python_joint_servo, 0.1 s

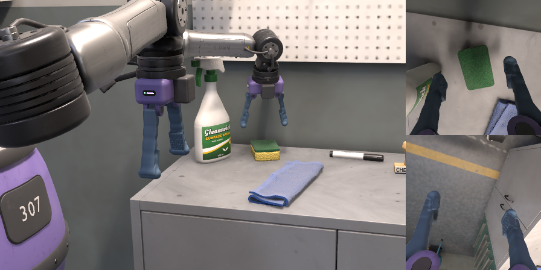R joints 101 5 -82 97 -78 97 -86, 373 50 221, 0 0 -100, 0 100 0, 100. L joints 96 86 -102 58 -101 84 86, 342 803 93, -10 22 -97, 92 39 0, 92. Torso joints 243. Camera 709 -754 485, -31 91 -26, 95 32 -3
right.servo_j([1.762, 0.084, -1.434, 1.692, -1.362, 1.697, -1.506])
right.gripper.move(0.100)
left.servo_j([1.682, 1.506, -1.779, 1.015, -1.757, 1.474, 1.503])
left.gripper.move(0.092)
torso.move(0.243)

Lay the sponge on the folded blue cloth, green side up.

left.servo_j([1.667, 1.507, -1.791, 1.114, -1.892, 1.483, 1.628])
left.gripper.move(0.089)
